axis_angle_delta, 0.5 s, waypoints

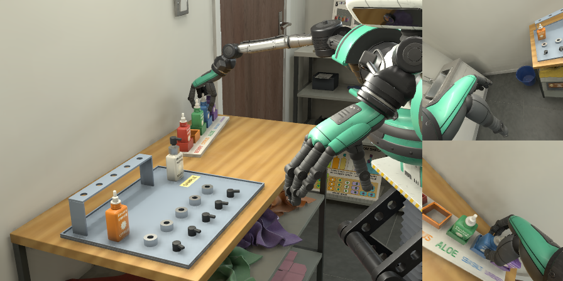R 408 -744 77, 0 0 -100, 93 -38 0, 29, tips 14 24 124, 23 68 125, 5 68 125, -10 43 56, -22 42 50. L 370 363 274, 0 0 -100, -100 0 0, 96, tips 15 12 123, 21 -106 124, 4 -106 125, -13 -107 122, -28 -104 102. Base. Camera 653 1094 636, -14 -93 -34, -99 16 -3

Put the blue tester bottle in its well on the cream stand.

right position: 0.4 1.0 4.4; rotation: 0.51 0.79 0.35 0.1; gripper: 4.7; thumb: 0.1 -0.8 0.0; index: 0.0 0.9 0.0; middle: 0.1 0.9 0.0; ring: 0.0 -0.2 0.4; little: 0.0 -0.2 0.4
left position: 0.0 0.0 0.0
base: 0.0 0.0 0.0
